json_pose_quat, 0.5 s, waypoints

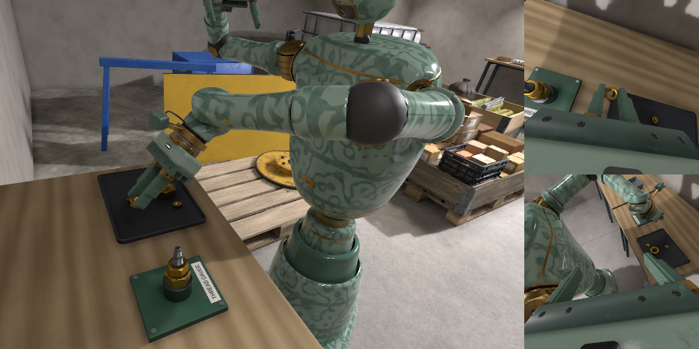R 301 -240 389, 13 77 -62, 98 -20 -4, 110. L 642 54 115, 70 5 -71, 5 -100 -1, 23. Camera 763 568 476, -53 -69 -50, -83 54 13
{"right": {"position": [0.301, -0.240, 0.389], "rotation": [0.290, -0.703, -0.562, -0.325], "gripper": 0.110}, "left": {"position": [0.642, 0.054, 0.115], "rotation": [0.016, -0.925, -0.021, -0.379], "gripper": 0.023}}

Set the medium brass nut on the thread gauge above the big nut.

{"right": {"position": [0.301, -0.239, 0.389], "rotation": [0.290, -0.704, -0.562, -0.325]}, "left": {"position": [0.595, 0.171, 0.148], "rotation": [0.067, -0.914, -0.150, -0.371], "gripper": 0.000}}
